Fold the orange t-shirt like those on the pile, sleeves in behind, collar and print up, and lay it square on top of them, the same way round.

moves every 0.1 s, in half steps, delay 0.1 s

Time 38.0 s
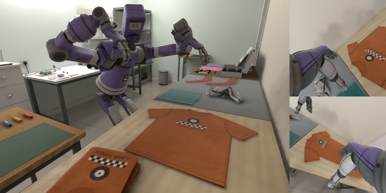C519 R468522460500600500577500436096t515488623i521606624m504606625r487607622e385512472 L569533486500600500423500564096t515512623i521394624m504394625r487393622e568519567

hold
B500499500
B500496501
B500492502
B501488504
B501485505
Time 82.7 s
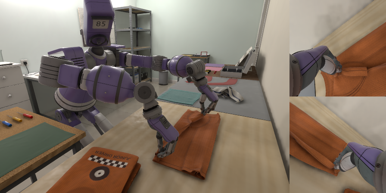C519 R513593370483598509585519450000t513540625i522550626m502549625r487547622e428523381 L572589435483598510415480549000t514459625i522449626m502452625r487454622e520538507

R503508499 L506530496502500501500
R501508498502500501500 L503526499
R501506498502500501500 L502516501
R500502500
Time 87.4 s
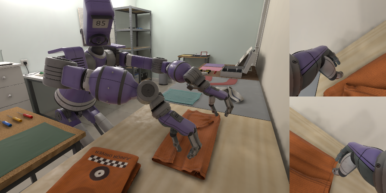C519 R530584360512599493586486450027t515526624i521567625m504568625r487568622e430524382 L587584424522597487416525548027t515474624i521432625m504432625r487432622e521540509

R481464510498500499500 L487462523
R471448512m500502500 L480448535i500498500
R467438517499500497500 L474440539
R465432518e454476491 L472432545
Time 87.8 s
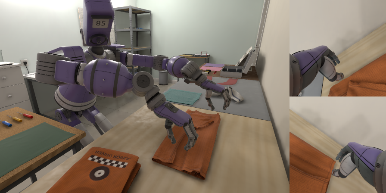C519 R525574363513599492586484451035t515522624i521572625m504572625r487572622e423518380 L583574430522597487416526548036t515478624i521428625m504427625r487427622e524536519

R464430520e455476493 L472430545
R465432518500500500500e461478495 L474430545
R467436519498500499500 L474436544502500501500
R473446515 L480446535
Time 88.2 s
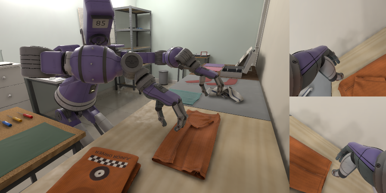C519 R517560367514599491585483451036t515522624i521573625m504572625r487572622e414514379 L577560439522597487416526548036t515478624i521428625m504427625r487427622e526530530

R479458511 L485458526
R487476506 L492478516
R495492502500500500500 L498492506500500500500
hold
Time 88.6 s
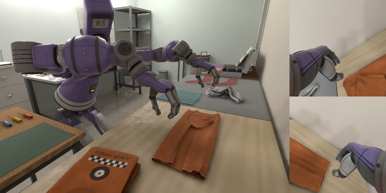C519 R514554368515599491585483451036t515522624i521573625m504572625r487572622e411512379 L575554443522597487416526548036t515478624i521428625m504427625r487427622e527527534

hold
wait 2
R500502500501500498500
R500500500505502498500
R496498500510504497500
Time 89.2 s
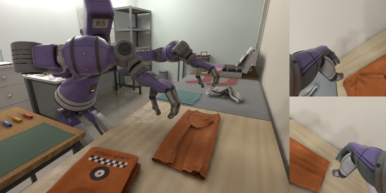C519 R514554368515598491585482451036t515522624i521573625m504572625r487572622e410512379 L575554443522597487416526548036t515478624i521428625m504427625r487427622e527527534

R491494501515506495500
R484492502521510491500e477492499
R481490503528514489500e470486501
R479488505536518486500e465486501
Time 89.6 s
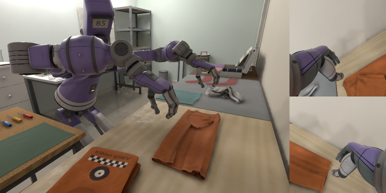C519 R513553369519598500582485445036t515522624i521573625m504572625r487572622e408511379 L575554443522597487416526548036t515478624i521428625m504427625r487427622e527527534

R477484504541520484500e457494500 L500500500
R474478505549524480500e452496501
R472474506556526477500e450498502
R472466506564530474500e443500503
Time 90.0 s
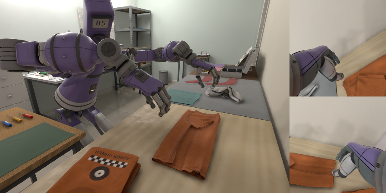C519 R508549371534590528570496429036t515522624i521573625m504572625r487572622e397509379 L575554443522597487416526548036t515478624i521428625m504427625r487427622e527527534

R471460504572534470500e440506504
R471452502578536466500e438512506
R469448496585538465500e437518507
R468440488594540462500e439524508
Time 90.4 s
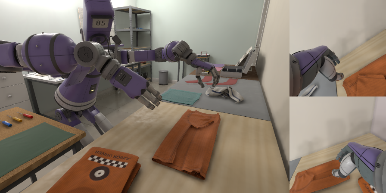C519 R504540373558561554555520419036t515522624i521573625m504572625r487572622e387511380 L575554443522597487416526548036t515478624i521428625m504427625r487427622e527527534

R467438481601540460500e441534509
R466438472609538457500e444540510
R464442460619538454500e449554510
R461450450625536455500e457562511
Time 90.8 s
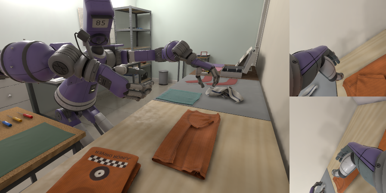C519 R497523368585488551545567441036t515522624i521573625m504572625r487572622e372520382 L575554443522597487416526548036t515478624i521428625m504427625r487427622e527527534

R462466444630530454500
R465486441637526453500
R471512442642520455500e486578509 Le498500499
R483532450645514458500e500588506
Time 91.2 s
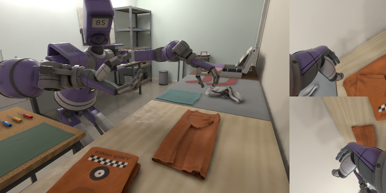C519 R490515356580440501560580495036t515522624i521573625m504572625r487572622e367529383 L575554443522597487416526548036t515478624i521428625m504427625r487427622e527527534

R499550459655510456500
R517566468645508464500
R526578467625512476500e537560498
R531584465612520488500e547550495
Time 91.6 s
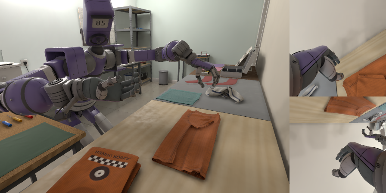C519 R488525344561455435579532552036t515522624i521573625m504572625r487572622e369546384 L575554443522597487416526548036t515478624i521428625m504427625r487427622e527526534

R534592475599520505500e554540493
R539592498588514517500e558526490
R548594532582504526500e563516488
R551584563576494530500
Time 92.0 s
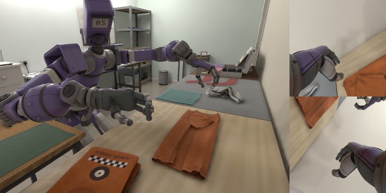C519 R495546339550515415587493549036t515522624i521573625m504572625r487572622e381555383 L575554443522597487416526548036t515478624i521428625m504427625r487427622e527526534

R549572588570484534500
R543556609563476537500e566496490
R533540625556470539500e566486490
R521522628549466541500e564478491
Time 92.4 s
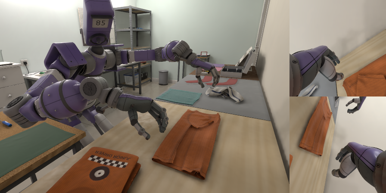C519 R505564357546565440584489553036t515522624i521573625m504572625r487572622e394556381 L575554443522597487416526548036t515478624i521428625m504427625r487427622e527526534

R507508625542464540500e561474492
R495496623536460540500e558472495
R485486610528460537500e553470497
R476478600523460535500e548468497
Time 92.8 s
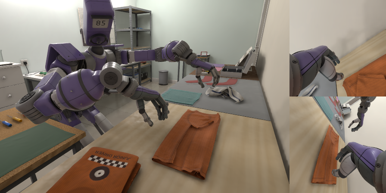C519 R507568384534590474571493570036t515522624i521573625m504572625r487572622e407551379 L575554443522597487416526548036t515478624i521428625m504427625r487427622e527526534

R469476585517464533500e541470499
R468474571514466529500e539468500
R468472560511468526500e532470502
R469476546509474521500e525476501
